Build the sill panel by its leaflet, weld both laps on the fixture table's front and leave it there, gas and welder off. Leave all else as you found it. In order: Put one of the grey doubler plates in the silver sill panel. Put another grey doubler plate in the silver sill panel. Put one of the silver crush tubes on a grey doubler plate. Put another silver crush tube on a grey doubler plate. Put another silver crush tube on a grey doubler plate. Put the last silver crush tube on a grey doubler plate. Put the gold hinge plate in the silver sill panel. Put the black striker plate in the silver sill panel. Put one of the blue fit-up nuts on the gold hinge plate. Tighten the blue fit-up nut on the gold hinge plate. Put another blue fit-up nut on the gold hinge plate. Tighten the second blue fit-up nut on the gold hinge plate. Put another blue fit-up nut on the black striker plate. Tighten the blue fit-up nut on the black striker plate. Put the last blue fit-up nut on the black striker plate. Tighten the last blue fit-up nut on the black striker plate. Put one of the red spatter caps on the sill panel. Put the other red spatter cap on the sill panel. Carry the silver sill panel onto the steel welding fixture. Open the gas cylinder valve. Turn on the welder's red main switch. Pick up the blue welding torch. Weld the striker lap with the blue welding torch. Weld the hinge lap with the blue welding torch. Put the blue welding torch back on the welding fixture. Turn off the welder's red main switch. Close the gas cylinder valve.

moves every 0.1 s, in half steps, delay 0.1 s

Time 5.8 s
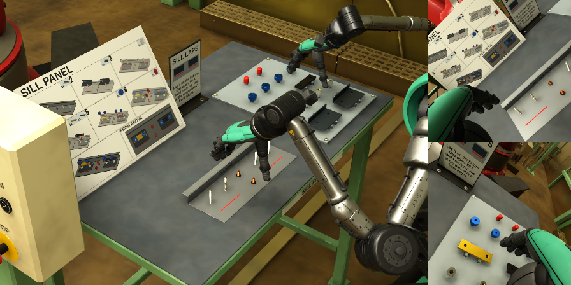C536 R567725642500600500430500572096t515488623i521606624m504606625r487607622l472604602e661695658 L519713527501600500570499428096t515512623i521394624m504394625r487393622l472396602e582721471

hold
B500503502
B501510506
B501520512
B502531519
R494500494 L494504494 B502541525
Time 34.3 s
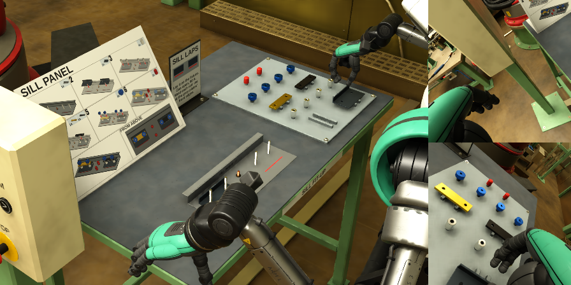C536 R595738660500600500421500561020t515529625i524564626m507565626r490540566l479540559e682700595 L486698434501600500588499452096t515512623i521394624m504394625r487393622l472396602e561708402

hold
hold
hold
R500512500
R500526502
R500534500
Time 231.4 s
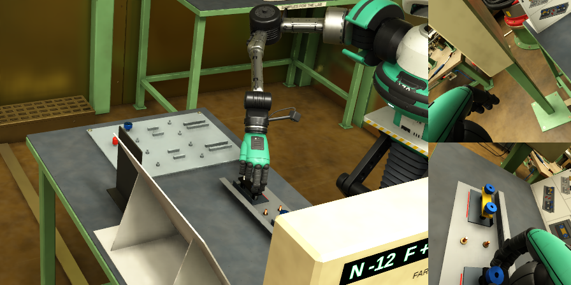C530 R554746632500600501497501400017t514530624i523563625m506562624r491541557l479541552e556672736 L674700535500600501578499562096t515512623i521394624m504394625r487393622l472396602e733710592

R504500498498588501500
R504500498498598501500t505513497m499496499r500502499
R503500497499608503500
R503500497501612502500
R503500497501614502500e504538409
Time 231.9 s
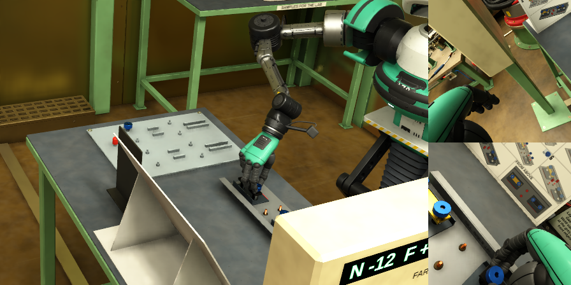C530 R554746632501600500426501432017t514530624i523563625m506562624r490543556l478542551e556679731 L674700535500600501578499562096t515512623i521394624m504394625r487393622l472396602e733710592

R501500497501614502500t505511497
R502500495501608502500m500497499
R503500497501586502500t504510497i499494498m500498499e518526425
R501500497501558502500
R500498496501530502500
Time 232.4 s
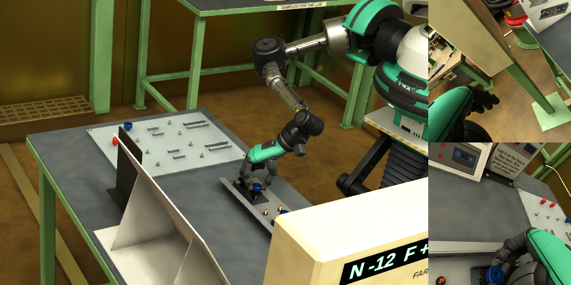C530 R554746632501600500401501516018t515530624i523563626m505562624r490543556l478542551e559688710 L674700535500600501578499562096t515512623i521394624m504394625r487393622l472396602e733710592

Rt504511497i499492498m500496499
Rt504512496m500496498
hold
Rt504512497
R498498496498488501500t502506499i500496499m500498500
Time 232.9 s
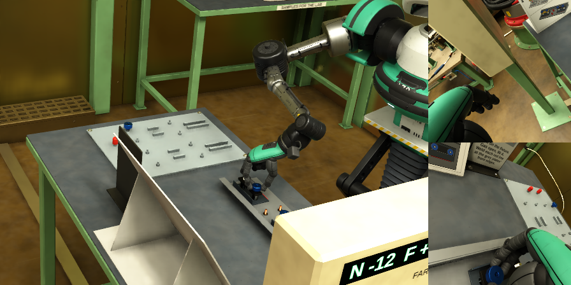C530 R554746632500600501404500528017t515530624i523563626m505562624r490543556l478542551e560689707 L674700535500600501578499562096t515512623i521394624m504394625r487393622l472396602e733710592

R498498496498466501500t500500501i500501500m500500501
R498500496498436501500t500499500m500501500
R499500498498410501500t500499500i500502500m500502500e481470573
R500500500498394501500t500498500i500502500m500502500
R500498500499390498500t500497500i500503500m500503500
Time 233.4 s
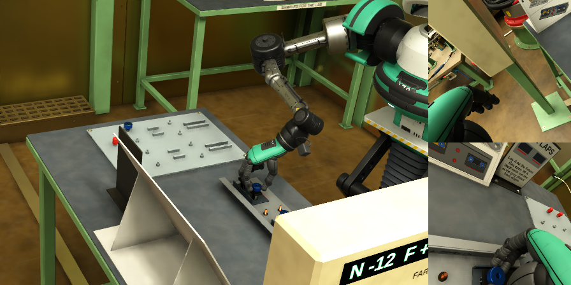C530 R554747632500600501401500490021t515528624i523565626m505564625r490543556l478542551e557686716 L674700535500600501578499562096t515512623i521394624m504394625r487393622l472396602e733710592

R500498500499388498500e496462587
R500498500497388499500
R499498503497396499500i500502500m500501500r500499502l500499501
R499500503497406499500i500501500m501501500r500498506l501498505e498462531
R498500501497414499500m501502501r500498504l500498504
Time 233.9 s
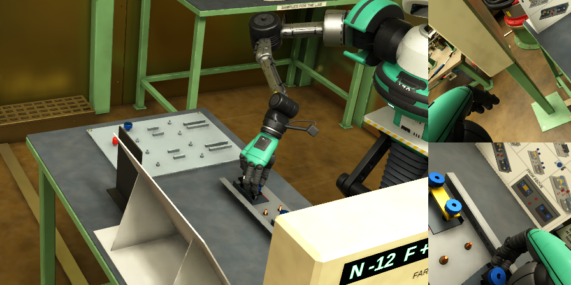C530 R555747632500600501451501413027t515525624i523568626m505567625r490543556l478542551e556677735 L674700535500600501578499562096t515512623i521394624m504394625r487393622l472396602e733710592

R497498499497420499500r500497504l501498504
R497498499499424498500r500498504l501498503
R497498499499426498500
R497498499500420500500l500500502
R500498500499412498500r500501501
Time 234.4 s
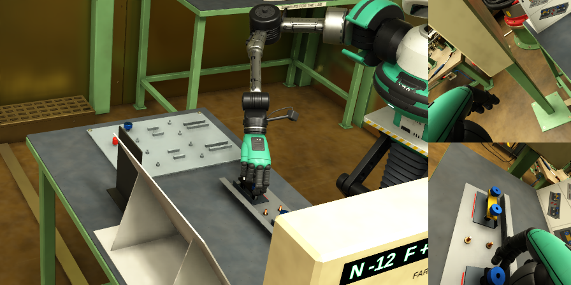C530 R554747632500600501517501402029t515525624i523569626m506569626r490539564l479538557e555672734 L674700535500600501578499562096t515512623i521394624m504394625r487393622l472396602e733710592

R502498499499402498500r500501501
R502500499499396498500r500501501l500501501
R502500499500390500500t500505500i500494500m500494500r500500501
R502500499500388500500r500500501e510508391
R502500499500400500500t500505500i500495500
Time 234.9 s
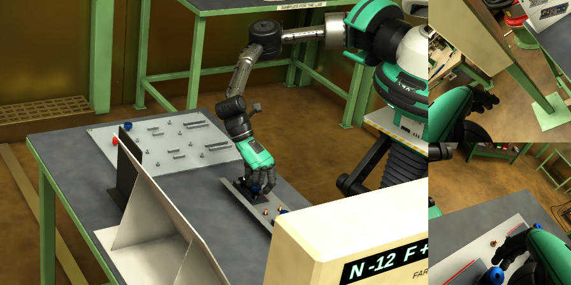C530 R554747632500600500585500447026t515526624i523567626m506567626r490540565l479539559e555679718 L674700535500600501578499562096t515512623i521394624m504394625r487393622l472396602e733710592

R502498499502424499500t500504499i500499499m500500499
R501500502503464501500t501508497i500498498m500498498r500501498l500500498
R500498500503510501500t501513496i499495498m500496498r500500497l501500497
R500500500501554502500t500514496m500496498r500500497e488496553
R501498502501588502500i499494499m500496499r500500497l501501497
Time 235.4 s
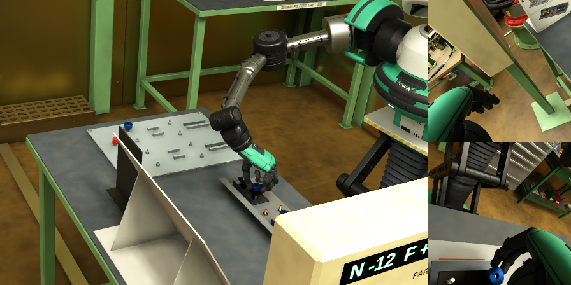C530 R554747632501600500600499492019t516529624i524563625m506562624r490540564l479539558e557680704 L674700535500600501578499562096t515512623i521394624m504394625r487393622l472396602e733710592

R501498502501606502500t501514496r500500497
R501498502500612500500t503513497r500500497l500500498e493488601
R501498502500608500500t504514496i499494498m500496498r500500497l500500498
R501498502500600500500l500500498
R503500501500592500500r500501497l500501498e501470554
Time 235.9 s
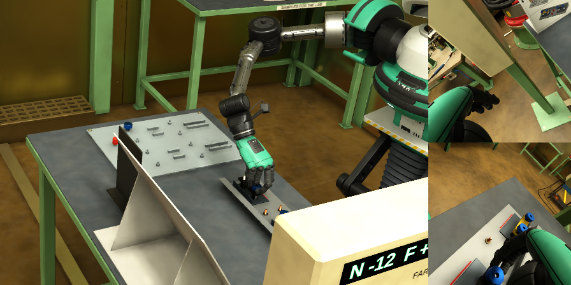C530 R554747632500600501560501420017t513530624i524563625m506561624r490540560l479540554e555677727 L674700535500600501578499562096t515512623i521394624m504394625r487393622l472396602e733710592

R503500501498584501500
R503498501498578501500
R504498500500576500500t505513497m499495499r499501499l500501499
R504500498500580500500
R504500498501584502500
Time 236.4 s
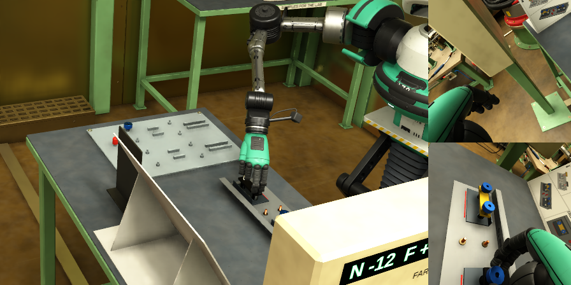C530 R554747632501600501493501400017t513530624i524563625m506562624r490541557l478541552e556672736 L674700535500600501578499562096t515512623i521394624m504394625r487393622l472396602e733710592

R504498498499592503500i499493498r500502499
R504498498499600503500
R501498497499608503500
R501498497501612502500
R503498497501614502500e505536404
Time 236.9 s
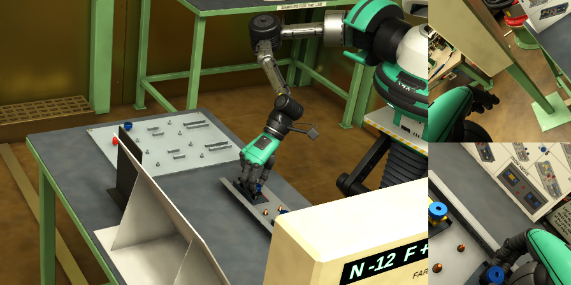C530 R554747632501600500423501436017t514530624i524563625m506561624r490543556l478542551e556679730 L674700535500600501578499562096t515512623i521394624m504394625r487393622l472396602e733710592

R503498497501614502500
R503498497501602502500
R501498497501578502500
R501498497501550502500e513510455
R501498497501524502500t505512497
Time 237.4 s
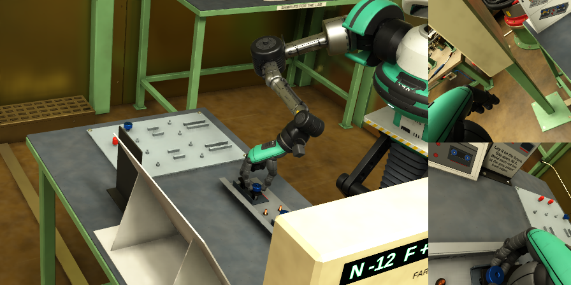C530 R554747632501600500402501519017t514530624i524563625m506561624r490543556l478542551e559688710 L674700535500600501578499562096t515512623i521394624m504394625r487393622l472396602e733710592

hold
Rt505511497i499493498m500496498
Rt504511497
R500498496500498500500t503509498i499495499
R500498496498480501500t501503500i500498500m500499500
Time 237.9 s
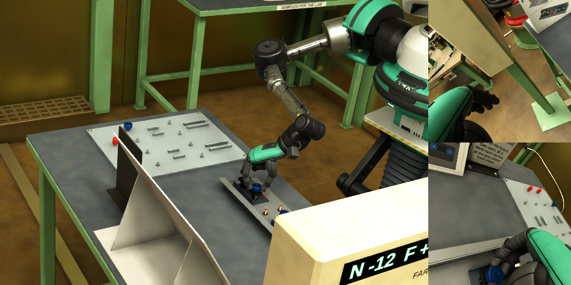C530 R554747632500600500404500529017t515530624i524563625m506561624r490543556l478542551e560688707 L674700535500600501578499562096t515512623i521394624m504394625r487393622l472396602e733710593

R498498496498458501500t500499500i500501500m500501500
R498498496498428501500t500499500m500501500
R498498496500404500500t500498500i500501500m500502500e481468578
R499498498500390500500t500498500i500502500m500502500
R501500502498388501500t500497500i500503500m500503500
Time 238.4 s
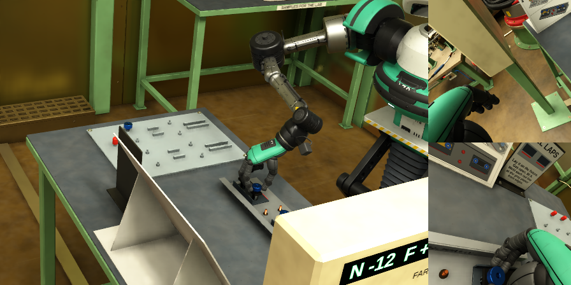C530 R554747632501600500401501484022t515528625i524565625m505564625r490543556l478542551e557684717 L674700535500600501578499562096t515512623i521394624m504394625r487393622l472396602e733710593

R501500502498388501500t500497500e498464586
R499500503498390501500m500501500
R498498501499398498500m500502500r500498504l501498502e500460546
R498498501499410498500i500501500m501502500l501498506e498460525
R498498501499416498500r500498507l500499504
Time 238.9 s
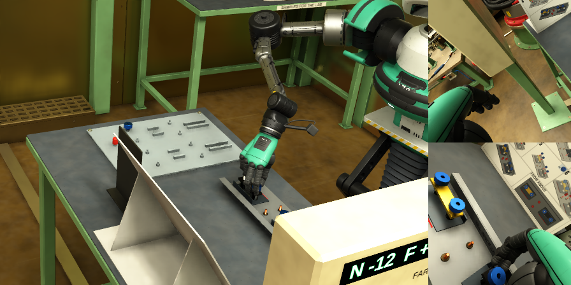C530 R554747632500600501455501411028t515524625i524568625m505567625r490543557l478541552e556675735 L674700535500600501578499562096t515512623i521394624m504394625r487393622l472396602e733710592

R498500501499422498500r500500504l500499502
R497498499497424499500r500500503l500500502
R497498499499424498500r500500502
R498500501499420498500r500500502l500500502
R502500499499414498500r500500502l500500502
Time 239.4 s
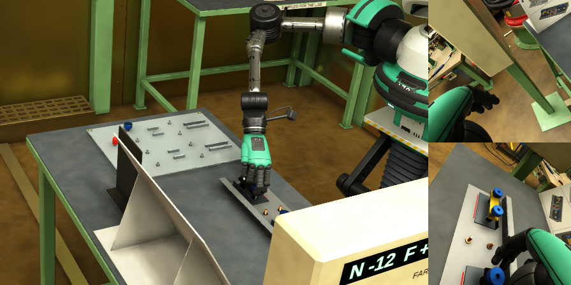C530 R554747632499600501521501402029t515524625i524569625m506569625r490541564l478539557e555672733 L674700535500600501578499562096t515512623i521394624m504394625r487393622l472396602e733710592

R502500499499404498500t500501500
R502498499500394500500t500502500i500499500r500499501
R500498500500390500500t500506500i500495500m500496500l501500501
R500500500500388500500t500506500e512506390
R500500500500406500500t500501500i500495500m500496500
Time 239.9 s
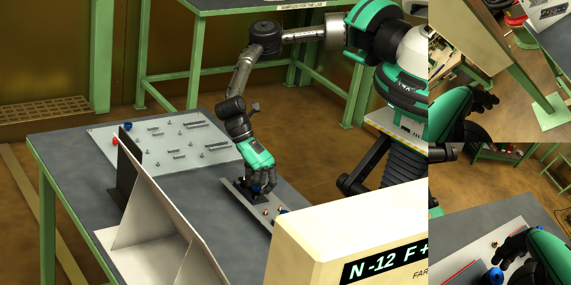C530 R554747632500600500587500451026t515526625i524567625m506568625r490540566l478539559e555679717 L674700535500600501578499562096t515512623i521394624m504394625r487393622l472396602e733710592

R502498499502430499500t500503499i500499500m500501500
R500500500503476501500t500508498i500498499m500499499r500500499l500500499
R500500500503520501500t501513496i499496498m500497498r500500497l500500497
R499500503501564502500t501516495i499494498m500495498e484496565
R501500502501594502500t501514496r500500497l501500497
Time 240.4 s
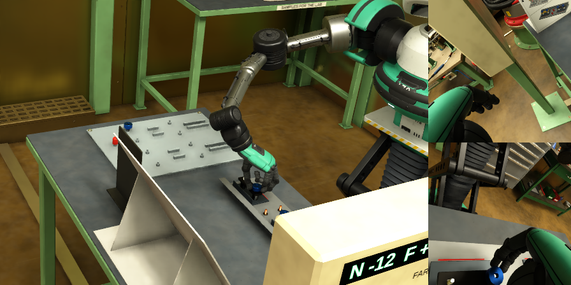C530 R554747631501600500599499490020t515529624i524563625m506564624r490540565l479539558e557679705 L674700535500600501578499562096t515512623i521394624m504394625r487393622l472396602e733710593

R503498501501612502500t503514496r500500497
R503498501500618500500t504513497m499497500r500500497l501501498e495480605
R503498501500608500500i499494498m499497499r500500497l500500498
R503498501500596500500t505513496r500500497l500500498
R502500499498588501500
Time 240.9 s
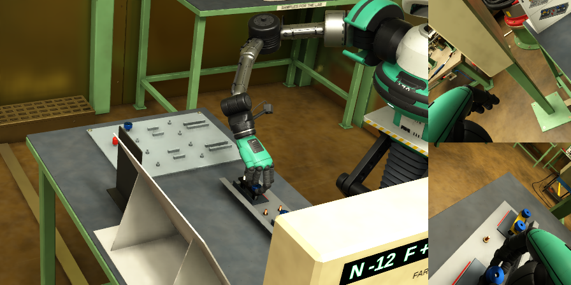C530 R554747632500600501555501416017t513531624i524563625m506562624r490540560l479540554e555675728 L674700535500600501578499562096t515512623i521394624m504394625r487393622l472396602e733710592

R502500499498582501500t506513496r500501498l500501498
R504498500498578501500
R504498500500576500500
R504498498500580500500t506513497r499501499l500501499
R503498497498586501500
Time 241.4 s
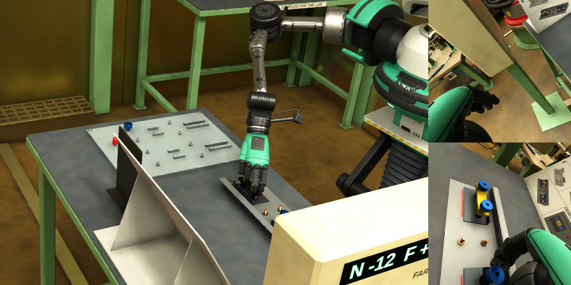C530 R554747632500600501488501401017t513531624i524563625m506562623r491541557l479541552e555671736 L674700535500600501578499562096t515512623i521394624m504394625r487393622l472396602e733710592

R503498497499592503500
R503498497499604503500t507513497m500496499r500502499
R503498497499612503500
R500498496499618503500e501534410
R502498495499610503500t510512496i498493498
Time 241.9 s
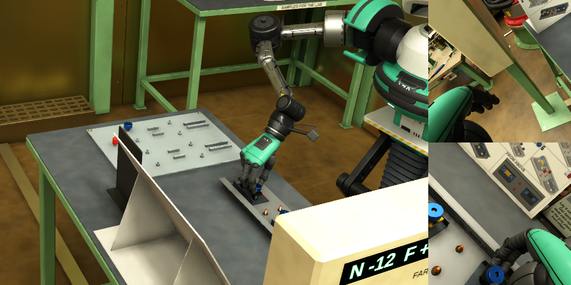C530 R554747632501600500419501441017t511531624i524563625m506563624r490543556l478542551e556679728 L674700535500600501578499562096t515512623i521394624m504394625r487393622l472396602e733710592

R502496495501588502500
R502496495501560502500t513513496
R499498498501530502500
Rt505512497m500494498
R498498501501502502500
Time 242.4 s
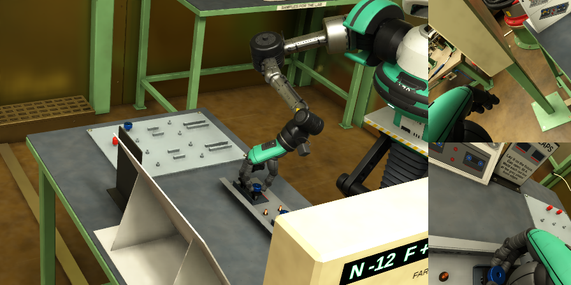C530 R554747632501600500400501502017t516531624i524563625m505564624r490543556l478542551e557685713 L674700535500600501578499562096t515512623i521394624m504394625r487393622l472396602e733710592

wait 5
R498498501
hold
Rt504513497m500494497
hold
hold
R498498501500516500500
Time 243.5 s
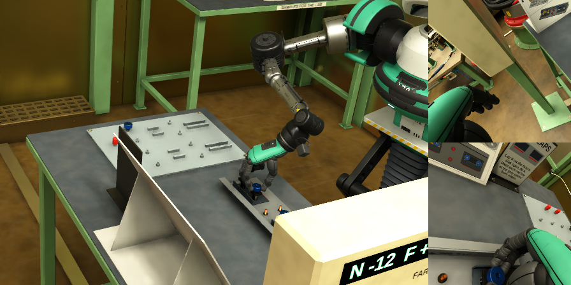C530 R554747632500600500400500502018t516530625i524563625m505562624r490543556l478542551e557685713 L674700535500600501578499562096t515512623i521394624m504394625r487393622l472396602e733710592

R500498500500532500500e506504473
R500498500500540500500t503514496i499494499
R500498500500536500500
R500500500500522500500
hold
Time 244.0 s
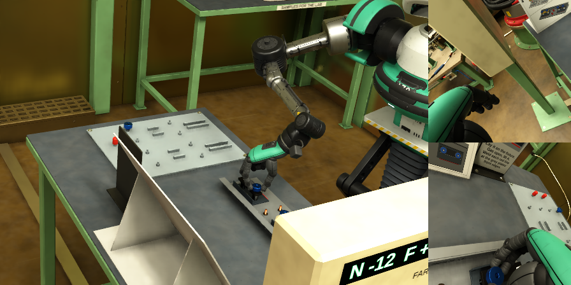C530 R554746632500600500403500525018t514529625i524563625m506562623r490543556l478542551e559686708 L674700535500600501578499562096t515512623i521394624m504394625r487393622l472396602e733710592

hold
Rt505510498i499496499m500497499
Rt502503499i500499499m500499499
Rt500499500i500501500m500501500
Rt500499500i500501500m500501500
Rt500499500i500502500m500502500
Rt501498500i500503500m500503500
Rt501495499i500505500m500505500r500499501l500499501
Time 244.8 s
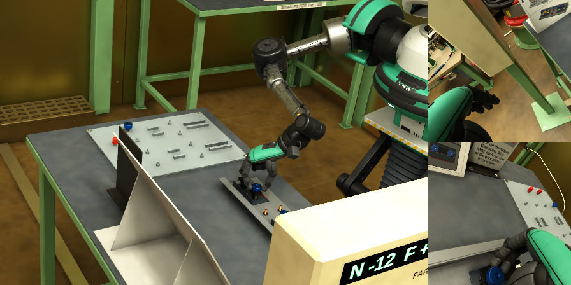C530 R554746632500600500404500528023t513527625i524565625m506564624r490543556l478542551e559687707 L674700535500600501578499562096t515512623i521394624m504394625r487393622l472396602e733710592

Rt501496500m500504501r500499502l500499504
Rt501498500i500503500r500498506l500499503
Rr500499504l501499506
R500496500m501501501l501499504
R500482500r500500502l501499504
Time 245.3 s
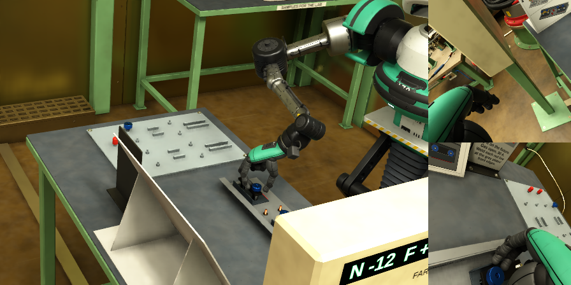C530 R554746632500600500404500528031t515523625i524570625m506569625r490541561l479540557e559687707 L674700535500600501578499562096t515512623i521394624m504394625r487393622l472396602e733710592

R495466504500498500500t500498500i500502500m500503500l500500502
R476454519500490500500m500502500r500500502
R452456540500482500500t500499500r500500502l500500501
R428470559500480500500r500500502e481464587
R415488571500482500500r500500502e488466594
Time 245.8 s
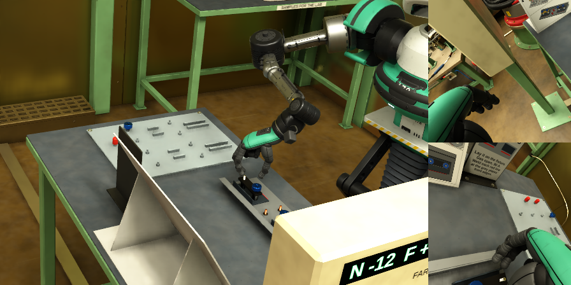C530 R548738637500600500402500520035t515522624i524572625m506572625r490541564l478539560e557683713 L674700535500600501578499562096t515512623i521394624m504394625r487393622l472396602e733710592

R408498574500484500500
R410498574500484500500r500499501
R410500574500486500500
R410500575500486500500
R409500576500486500500
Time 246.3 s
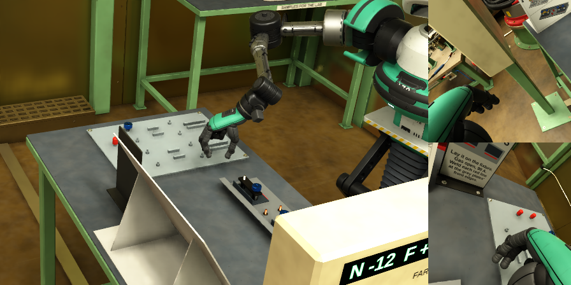C530 R525737655500600500400500507035t515522624i524572625m506572625r490540566l479539560e556676736 L674700535500600501578499562096t515512623i521394624m504394625r487393622l472396602e733710592

R408498574498486501500e517476565
R410498574498486501500
R410498574499486503500
R410498575501484502500
R409500576500484500500
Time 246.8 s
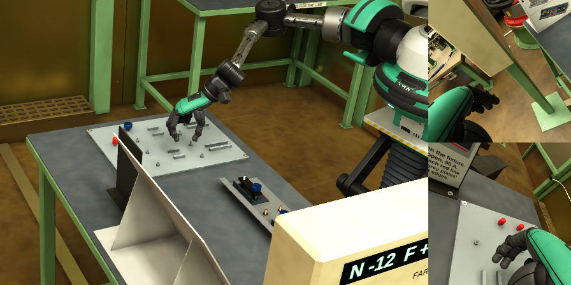C530 R503737674500600500400500494035t515522624i524572625m506572625r490540566l479539560e561672752 L674700535500600501578499562096t515512623i521394624m504394625r487393622l472396602e733710592

R408500574500486500500
R410500574498486501500
R411500573498486501500
R410500575498486501500
R411504573501486502500e490500482
